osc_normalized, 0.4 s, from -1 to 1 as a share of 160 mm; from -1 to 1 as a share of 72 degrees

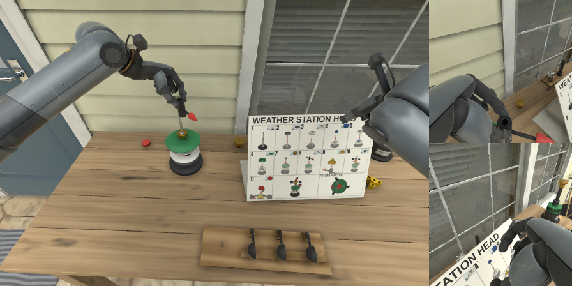R 595 -324 1082, 46 33 -82, 48 -87 -9, 25, tips 17 18 108, 26 74 109, 6 44 75, -13 40 67. L 610 147 1101, -19 -48 -86, -97 21 9, 5, tips 16 -32 123, 25 -62 124, 6 -45 64, -13 -42 57. Base. Head 5 44. Camera 132 7 1403, 72 6 -69, 8 -100 0

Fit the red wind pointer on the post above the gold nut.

[0.000, 0.000, 0.000, 0.000, 0.000, 0.000, 0.48, 0.000, 0.000, 0.000, 0.000, 0.000, 0.000, 0.000, 0.000, 0.000, 0.000, 0.000, 0.000, 0.306, 0.134, 0.066, -0.003, -0.002, 0.097, 1.00, 0.000, 0.000, 0.000, 0.000, 0.000, 0.000, 0.000, 0.000, 0.000, 0.000, 0.000, 0.000, 0.000, 0.000, 0.000, 0.000, 0.000]
